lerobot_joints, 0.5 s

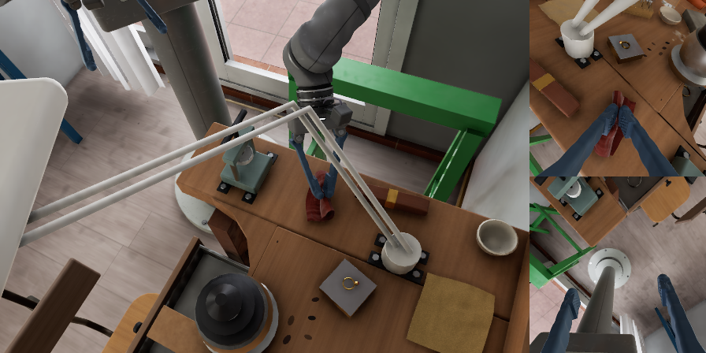R joints 111 33 -74 124 -104 127 -140, 327 -94 241, 0 0 -100, 20 -98 0, 124. L joints 102 42 -116 111 -144 55 67, 643 142 39, 64 -21 -74, -17 -98 13, 1. Camera 952 -9 731, -48 8 -87, 36 93 -11
{"right_j1.pos": 110.9, "right_j2.pos": 33.5, "right_j3.pos": -74.0, "right_j4.pos": 124.5, "right_j5.pos": -104.3, "right_j6.pos": 126.7, "right_j7.pos": -139.5, "right_grip.pos": 100, "left_j1.pos": 102.1, "left_j2.pos": 42.5, "left_j3.pos": -115.8, "left_j4.pos": 110.6, "left_j5.pos": -144.5, "left_j6.pos": 55.3, "left_j7.pos": 67.2, "left_grip.pos": 1}

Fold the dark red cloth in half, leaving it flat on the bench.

{"right_j1.pos": 110.9, "right_j2.pos": 33.4, "right_j3.pos": -74.0, "right_j4.pos": 124.5, "right_j5.pos": -104.3, "right_j6.pos": 126.7, "right_j7.pos": -139.5, "right_grip.pos": 100, "left_j1.pos": 102.0, "left_j2.pos": 42.0, "left_j3.pos": -115.7, "left_j4.pos": 110.5, "left_j5.pos": -144.8, "left_j6.pos": 56.0, "left_j7.pos": 67.6, "left_grip.pos": 0}
